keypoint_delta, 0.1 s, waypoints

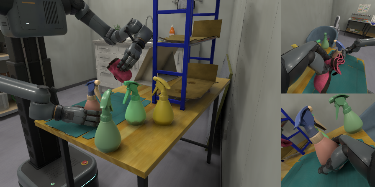R -203 371 790, 61 34 71, 76 -1 -65, 84, tips 19 -4 123, 28 95 124, 6 99 124, -17 94 121. L -99 192 927, -63 77 -11, -18 -1 98, 6, tips 11 -27 123, 23 -47 124, 6 -51 126, -12 -46 119. Base. Camera 413, 0 34 94, 100 1 0

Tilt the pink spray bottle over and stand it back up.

R499503500492500508509500492t497485496i502517497m500515497r498520498 L500501501500499493498499504t510465485i498520490m500514492r501502499 B500500500
